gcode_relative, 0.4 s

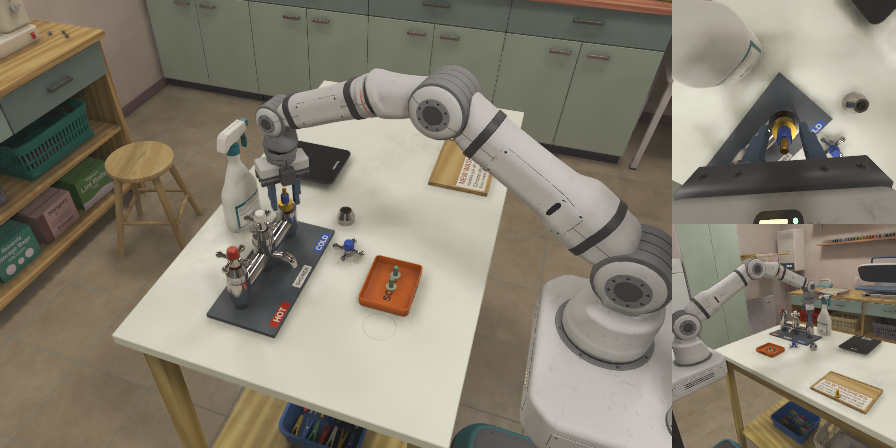R 749 -130 116, 1 0 -100, -71 -71 0, 43. Base. Camera 279 728 900, 28 -70 -66, -93 -36 -1

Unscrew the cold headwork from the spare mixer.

G91 G1 X-0.7 Y-0.2 Z-0.1 A0.0 B0.2 C-5.9 S42.7
